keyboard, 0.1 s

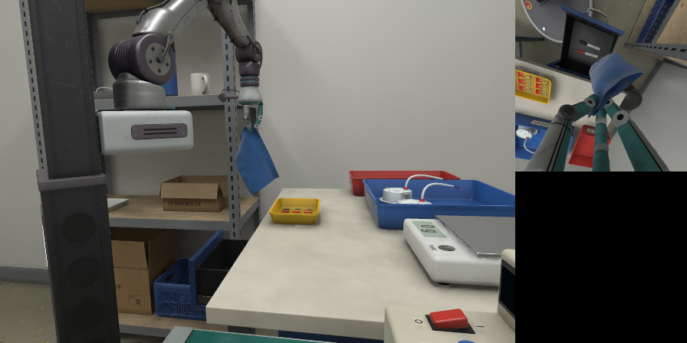R -21 19 1079, 0 100 -1, 37 1 93, 0, tips 0 -9 125, 3 2 127, -3 2 123. Camera 987, 0 14 99, 100 3 0

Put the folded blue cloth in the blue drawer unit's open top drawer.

> s1 z57
